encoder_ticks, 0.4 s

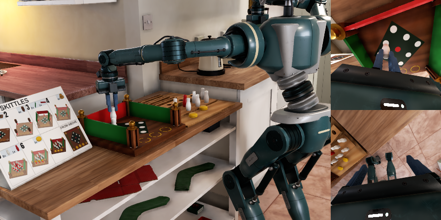R joints 120 41 -93 108 -63 98 -111, 389 -150 1048, 0 0 -100, 0 -100 0, 110. L joints 68 99 -78 71 -84 82 -32, 279 693 848, 0 0 -100, -7 -100 0, 16. Torso joints 307. Base. Camera -1144 1167 1295, 85 -43 -30, -46 -89 -4
3413,2517,986,3281,1328,3167,780,110,2825,3172,1159,2860,1096,2983,1689,16,307,0,0,2048

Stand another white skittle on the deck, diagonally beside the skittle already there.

3413,2517,986,3281,1328,3167,780,110,2796,3160,1119,2851,1120,2919,1684,10,307,0,0,2048
